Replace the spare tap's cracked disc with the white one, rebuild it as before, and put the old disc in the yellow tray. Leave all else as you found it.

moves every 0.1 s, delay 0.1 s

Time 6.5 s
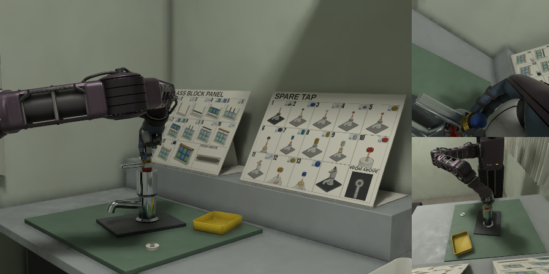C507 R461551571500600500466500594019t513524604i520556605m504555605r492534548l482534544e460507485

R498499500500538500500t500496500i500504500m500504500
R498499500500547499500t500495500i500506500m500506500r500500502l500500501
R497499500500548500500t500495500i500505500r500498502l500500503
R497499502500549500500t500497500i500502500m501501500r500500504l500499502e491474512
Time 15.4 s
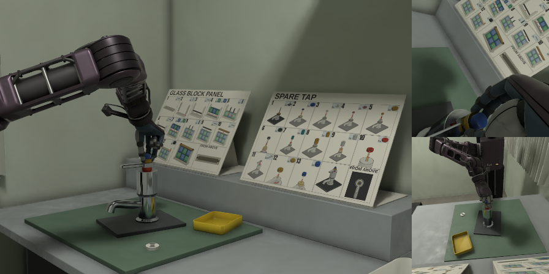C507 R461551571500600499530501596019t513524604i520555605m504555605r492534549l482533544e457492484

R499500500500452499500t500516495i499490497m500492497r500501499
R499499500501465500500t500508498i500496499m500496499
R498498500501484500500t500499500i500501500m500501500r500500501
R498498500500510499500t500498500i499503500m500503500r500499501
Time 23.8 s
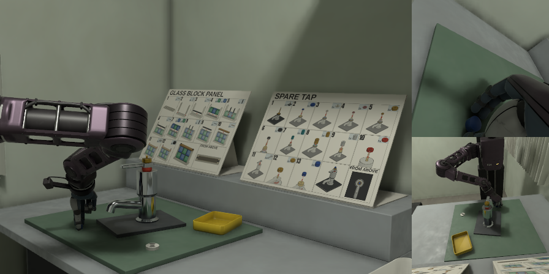C507 R418594558500600500480500598026t512520604i520558606m506558605r492534552l482533547e461523487

Rr500500503l501499502
Rr500500502l501499502
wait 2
R499496500
R499490500500501500500t500496500i500504499m500504500
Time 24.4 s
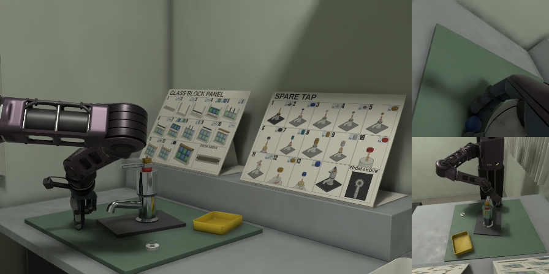C507 R418594558500600500480500598026t512520604i520558606m506558605r492534555l482533550e461523487

R500479501500505500500
R502468501500510500500
R505460502500515499500e500477497
R508457503499519499500e500473498
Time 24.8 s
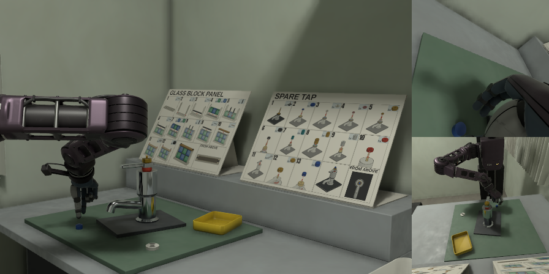C507 R419584558500600500490500599033t512517604i520562605m506562605r492534555l482533550e461519485

R511458505499520500500e498473500
R514460505500519500500e497473498
R518462506500519500500
R522463507500520500500
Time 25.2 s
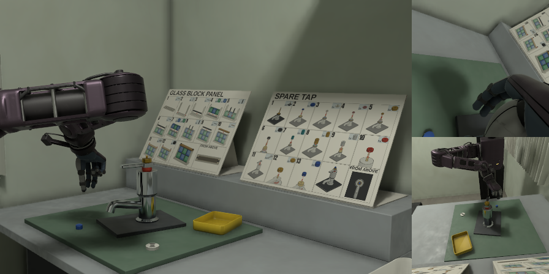C507 R424567560500600500518500598033t512517604i520562605m506562605r492534555l482533550e461508485

R525465508500520500500
R527467509500520499500
R530470510500519499500
R531473510500519499500
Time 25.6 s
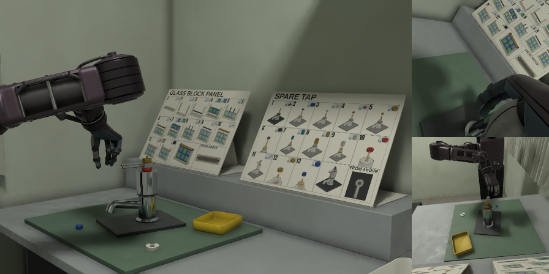C507 R436552563500600500546500589033t512517604i520562605m506562605r492534555l482533550e459499484

R534477510500519500500e494483505
R536480511500519500500e492479507
R537486512500517499500e494486509
R536493511500514499500e497496509
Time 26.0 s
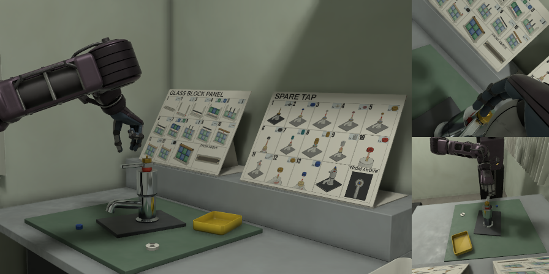C507 R451543568499600500568501573033t512517604i520562605m506562605r492534555l482533550e457492486

R528503508500508499500
R517511505
R507510503
hold
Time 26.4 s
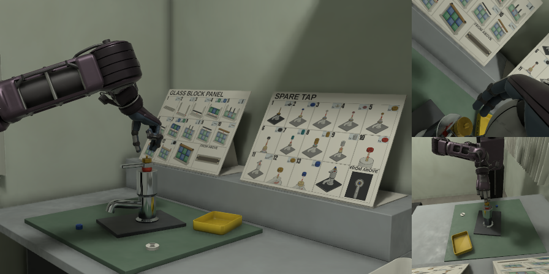C507 R461545571500600500575500566033t512517604i520562605m506562605r492534555l482533550e456493489

hold
hold
R498505500
R499511500
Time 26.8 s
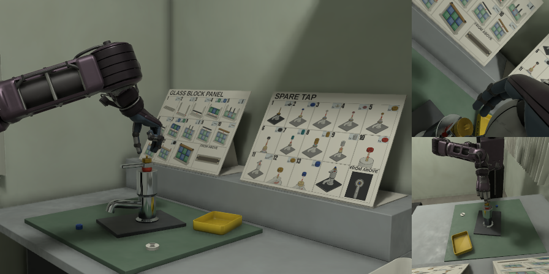C507 R461546571500600500575500566033t512517604i520562605m506562605r492534555l482533550e456493489

R499514500
R499512501
R499508501
hold
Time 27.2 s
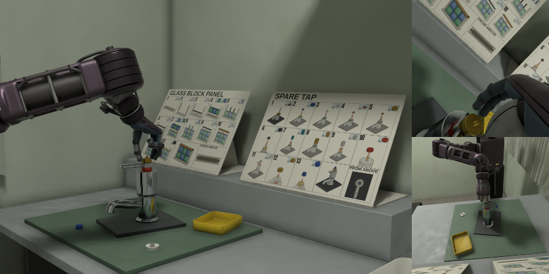C507 R461551571500600500575500566033t512517604i520562605m506562605r492534555l482533550e457496490

hold
hold
R507499500
R515499501
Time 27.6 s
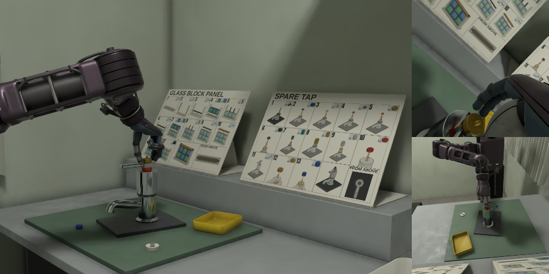C507 R462551571500600500575500566033t512517604i520562605m506562605r492534555l482533550e457496490

R516499503
R514499505
R509500510t501505500
R504500515t502506500
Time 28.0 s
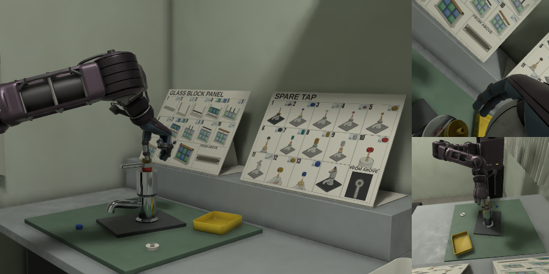C507 R468551572500600500575500566038t510512605i520562605m506562605r492534555l482533550e458498490

R496499516t504506500e496497514
R489499514t506505500
R484499509t508502500
R482499502t508497501
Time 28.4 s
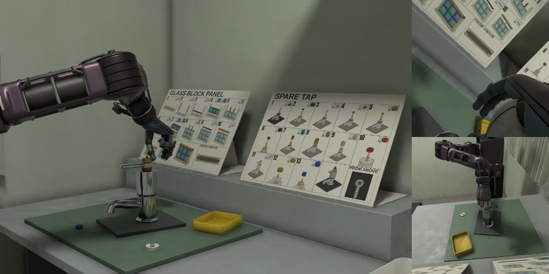C507 R468551578500600500575500566028t510522604i520562605m506562605r492534555l482533550e456497495

R484500494t505494501
R489500488t502492501
R495500486t499491501
R501500487t497492501
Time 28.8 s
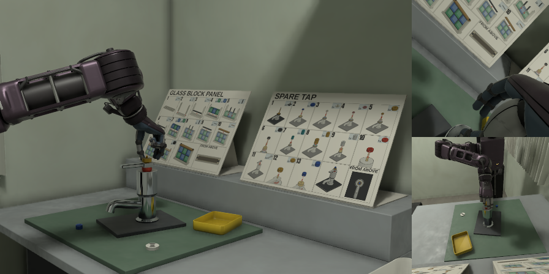C507 R462551576500600500575500566030t519520604i520562605m506562605r492534555l482533550e456496494

R506500490t494494500
R510500493t493498500
R512500498t493501500
R512499504t494504500
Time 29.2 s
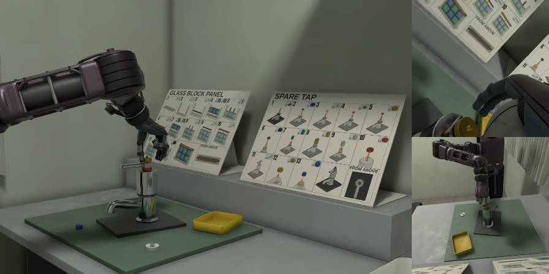C507 R466551572500600500575500566040t515510605i520562605m506562605r492534555l482533550e457497490

R509499510t497506499
R504500514t499507499
R497500515t502508499e496497514
R490499514t505506500
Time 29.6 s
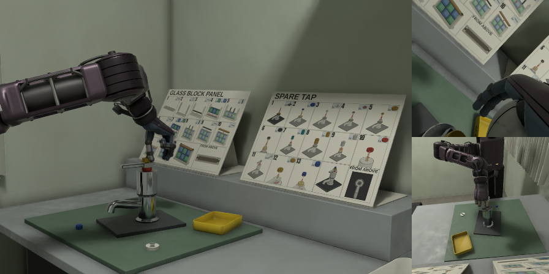C507 R469551575500600500575500566036t506514604i520562605m506562605r492534555l482533550e457498492

R484499509t508504501
R481499503t509499501
R483500494t508494502
R488500488t505490502
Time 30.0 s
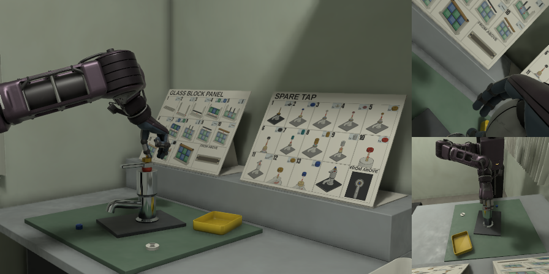C507 R464551578500600500575500566024t513526603i520562605m506562605r492534555l482533550e456496496

R495500486t501489502
R501500486t498489501
R507500489t495492500
R510500492t494496500
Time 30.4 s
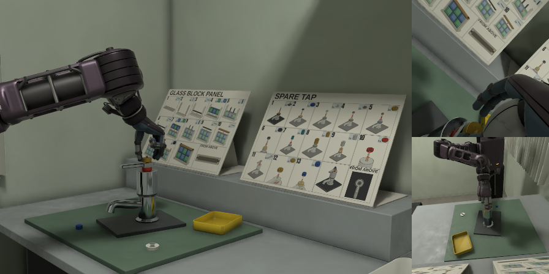C507 R463551573500600500575500566036t519514605i520562605m506562605r492534555l482533550e457496492

R512500498t493500500
R511500504t496503500
R508500510t497505500
R503500514t500505500
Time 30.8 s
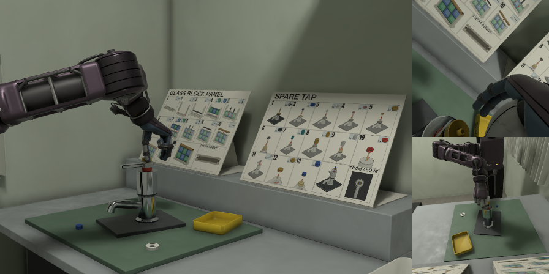C507 R468551573500600500575500566039t510511605i520562605m506562605r492534555l482533550e457497490

R496499515t502506500
R490499513t505504500
R484499508t507501500
R482499501t507496501e498495503
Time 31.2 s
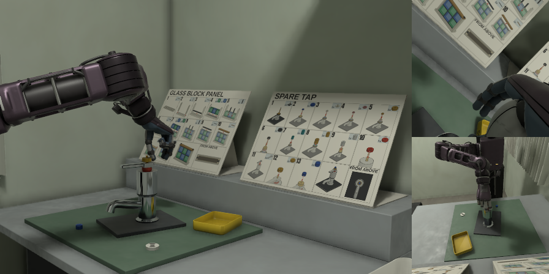C507 R468551578500600500575500566028t509522604i520562605m506562605r492534555l482533550e457498495

R484500493t504493501e499494496
R489500488t501492501
R496500486t498493501
R502499488t497495500
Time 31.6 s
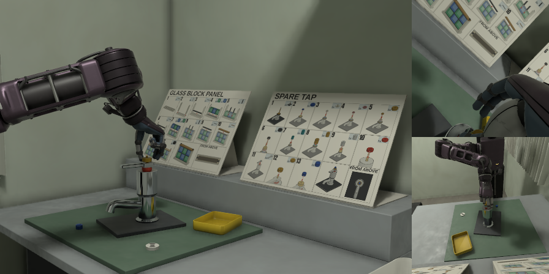C507 R462551575500600500575500566034t517516604i520562605m506562605r492534555l482533550e456496494

R506500491t496498500
R509500494t496501500
R511500499t497503500
R511499504t498505500
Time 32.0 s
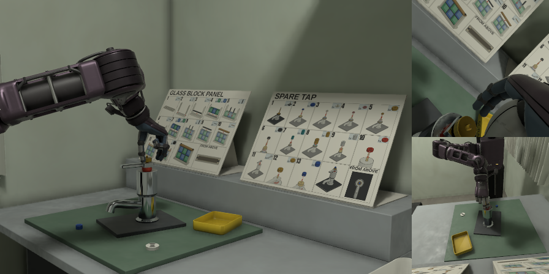C507 R466551572500600500575500566039t512511605i520562605m506562605r492534555l482533550e457496490

R508499510
R503499514t502505500
R496500515t503504500
R490500513t506503500
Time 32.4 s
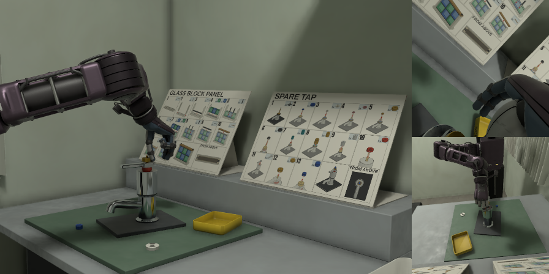C507 R469551576500600500575500566033t508517604i520562605m506562605r492534555l482533550e457497492

R484500507t506499500
R483500500t505495500
R485500494t502493501
R490500489t500492501e501495492
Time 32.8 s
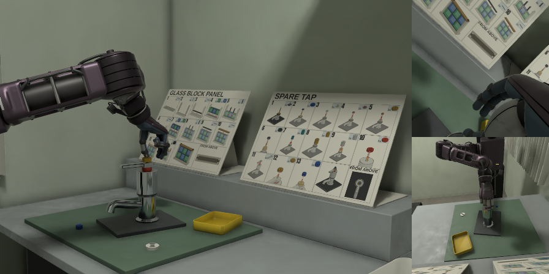C507 R464551578500600500575500566029t516521604i520562605m506562605r492534555l482533550e456497495

R496500487t498494501
R501500487t496496500
R506500490
R509500493t496501500
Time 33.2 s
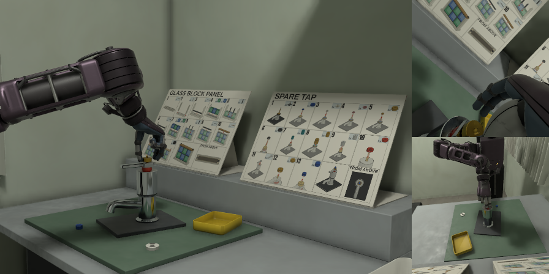C507 R463551573500600500575500566038t515512605i520562605m506562605r492534555l482533550e457496491

R506499497t497503500
Rt498504500
hold
Rt500503500
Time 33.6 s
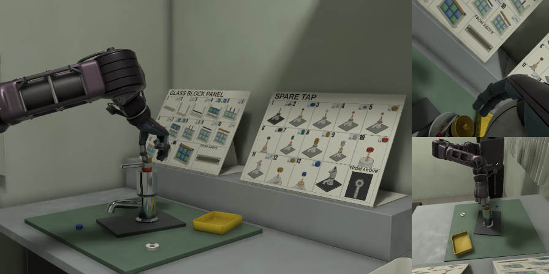C507 R466551571500600500575500566036t511514605i520562605m506562605r492534555l482533550e457496489

Rt501503500
Rt502504500
R499500501
Rt503504499
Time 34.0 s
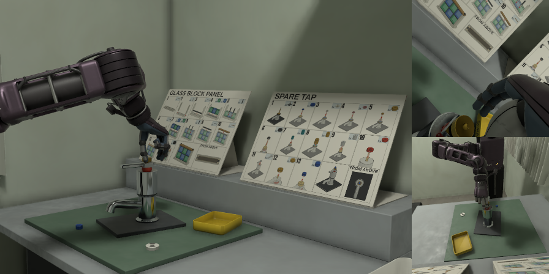C507 R466551571500600500575500566035t510515605i520562605m506562605r492534555l482533550e457496489

hold
Rt504504499
hold
Rt504504500
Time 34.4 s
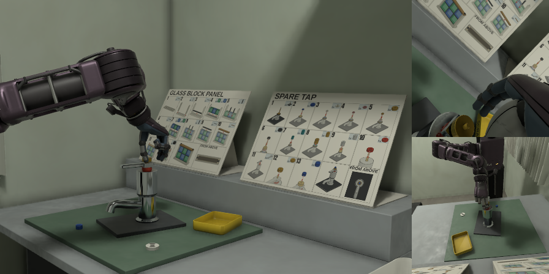C507 R466551571500600500575500566035t511515604i520562605m506562605r492534555l482533550e457496489

R498499499t504504500
R496499494t505505500
R492498495
R486497501
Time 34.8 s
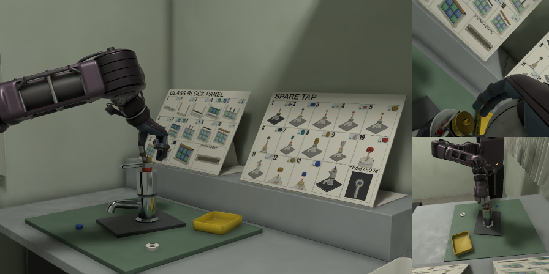C507 R465551570500600500575500566032t514518604i520562605m506562605r492534555l482533550e458496488

R485497505t499499500
R491499504t497497500
R497501501t497503500i500496500m500495500
R499502500
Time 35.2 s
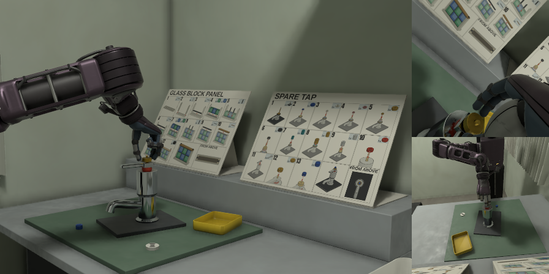C507 R461551571500600500575500566032t514518604i520562605m506562605r492534555l482533550e457496490

Rm500495500
Rt500503500i500496500m500495500
Rt500503501m500495500
Rt500499500i500496500m500500499
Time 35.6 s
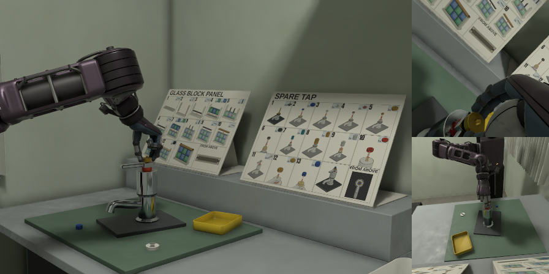C507 R461551571500600500575500566023t513522604i520557605m506556606r492534555l482533550e457496490

Ri500498500
Rt501509498i499497500m499494498r500500499
Rt502517495i499494498m499490497r500500497l500500498
Rt501513497i499495498m499492498
Rt501514496i499494498m500491497l501500498
Ri499493498r500500498l501500498
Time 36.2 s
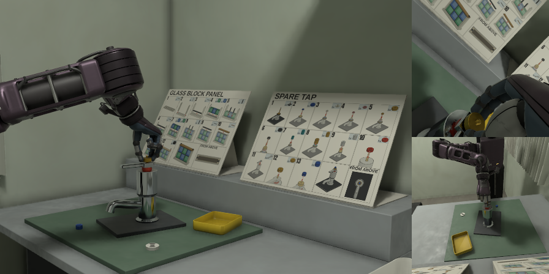C507 R461551571500600500575500566020t513524604i520555605m505556605r492534553l482533548e457496490

Rr500500498
Rt500514496r500500498l500500498
Ri499494499r500500498l500500498
hold
R498499499r500500498l500501498
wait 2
R499498499500498500500t500517494i499492497m499489495r499501499l500501499
R499496499500496500500t501519493i498491497m499488495
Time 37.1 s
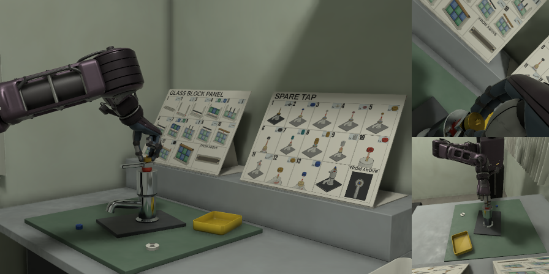C507 R461551571500600500575500566020t513524604i520555605m505556605r492534548l482534544e457496489

R499494499500496500500t501520493i498490497m499487495
R499492499500496500500r500501499
R499492499t500520493m500487495
hold
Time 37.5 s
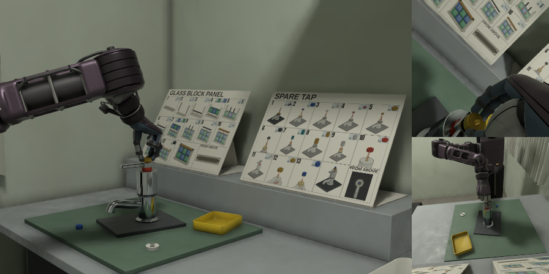C507 R461550571500600499571501570019t513524604i520555605m504555605r491535548l482535543e457496488

Rt500518494i499491497m501489495r500501499
Rt500520493i499490497m500488495
R498499500t500519493r500501500
R498498500t499518494i498492497m500489495
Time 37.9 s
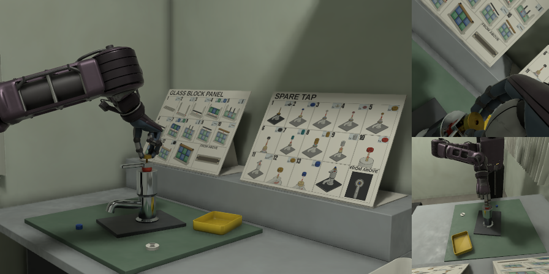C507 R461549571500600500571500571019t513524604i520555605m505555605r492536547l482535543e457495488

R498496500t499517494
R498491500t499516495i499492498m500490496
R498486502t500515495i499492498e497491500
R495487509i499493498e495491508
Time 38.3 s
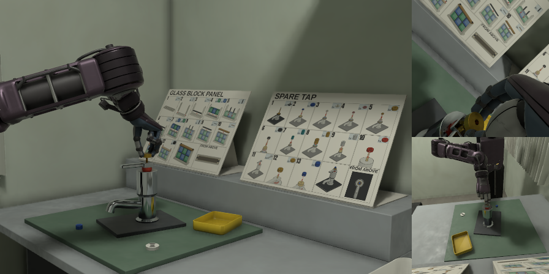C507 R461547571500600500571500571019t512524604i520555605m505555605r492536547l482535543e457495488

R491492519e494494518
R486503532e492500532
R482514541500501500500
R480524544500502500500t500515496
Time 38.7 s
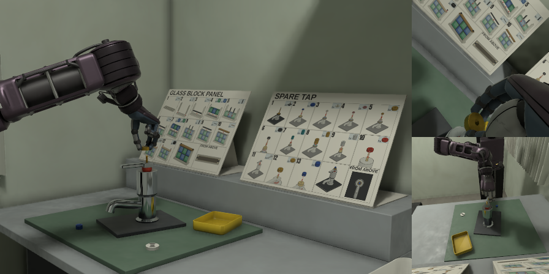C507 R458545578500600500571500571019t512524604i520555605m505555605r492536547l482535543e454492495

R481529543501502500500
R482534540501502499500
R483538537501502499500e482524541
R484542533e481526537
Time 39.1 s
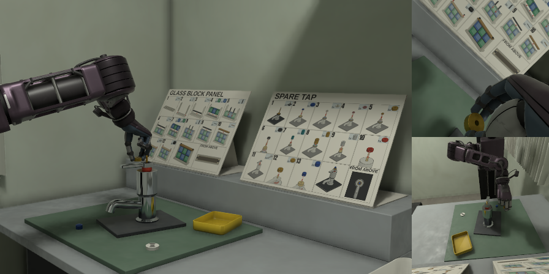C507 R451556596500600500573501569019t512523604i520555605m505555605r492536547l482535543e448500514

R486545529500502500500e480529533
R489549523500502500500
R492550518501502499500
R495547511
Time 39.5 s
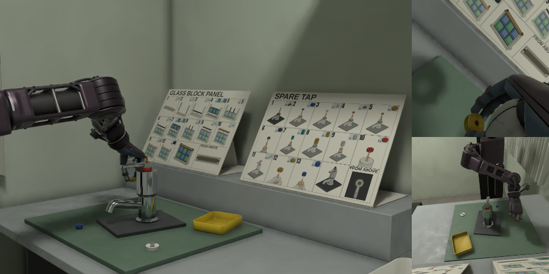C507 R445575609499600499574501567019t512523604i520555605m505555605r492536547l482535543e440512528

R497541506
R499529502
R499518500t500512497i499496499m500493497
R499509499t500504499i500499500m500497499
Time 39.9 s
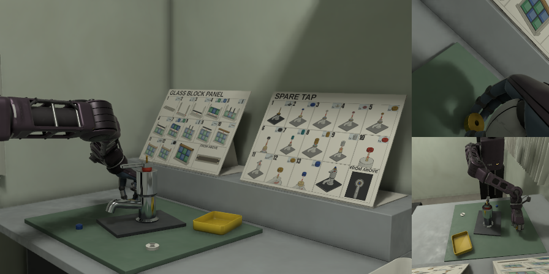C507 R444592612500600500575500566019t512523604i520555605m505555605r492536547l482535543e435524533

R499503499500500500500t500499500i500501500m500501500
Rt500497500i500503500m500503500
Rt500495500i500505500m500505500
Rt501494500i500506500m500507500r500498502l500500502
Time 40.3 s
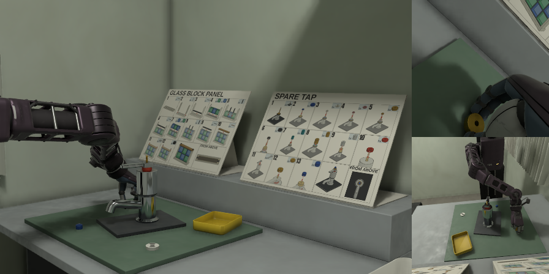C507 R444594612500600500575500566023t512521605i520556605m505556606r492536547l482535543e435526533

Rt501496500i500503500m500505500r500499502l500499503
Rt501499500m500502500r500498505l500498505
Rr500500504l500499503
Ri500501500r500499503l500500503
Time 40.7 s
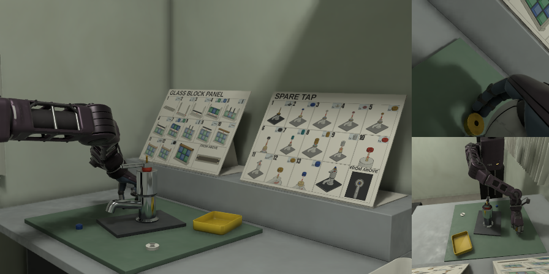C507 R444594612500600500575500566033t512516605i520561605m505562605r492535550l482534546e435526533

Rr500500502
R499500500
Rr500500502l501500501
hold
R499499500m501500500
R499496500r500500501l500499501
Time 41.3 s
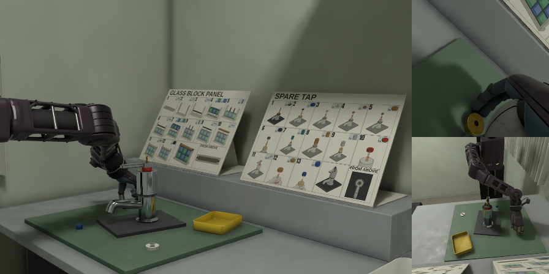C507 R444595612500600500575500566033t513517605i520562605m505562605r492534555l482533549e435526533

R499490499t500494500i500505500m501506500
R500478497500497500500m500506500
R502466493500494500500
R506457485500490500500
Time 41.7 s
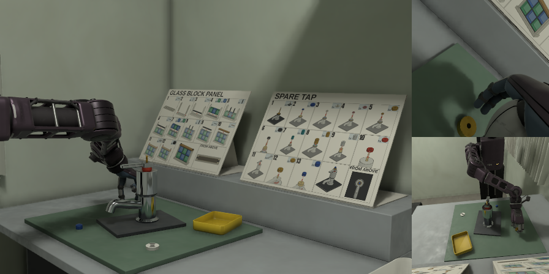C507 R444588611500600500573500568042t512512605i520566605m506567605r492534555l482532550e437523532

R508454478500487500500
R510454472500486500500e526466463
R512456468500486500500e524468459
R513459466500486500500e521473458
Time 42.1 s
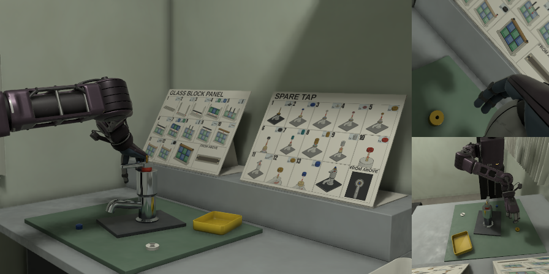C507 R448570602501600500560499580044t512511605i520567605m506568605r492534555l482532550e447511520

R514461464499486501500
R514463462499486501500
R515465461500487500500
R515469460500488500500
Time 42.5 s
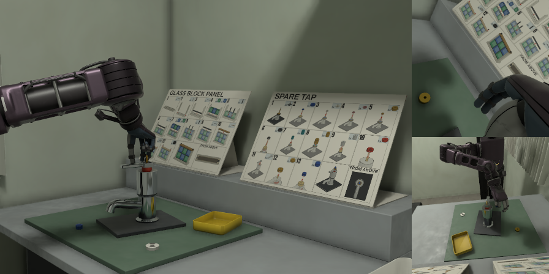C507 R454554587500600500543500590044t512511605i520567605m506568605r492534555l482532550e455501501

R514473462499490500500
R511485470499494500500
R507495480e502498478
R503501490
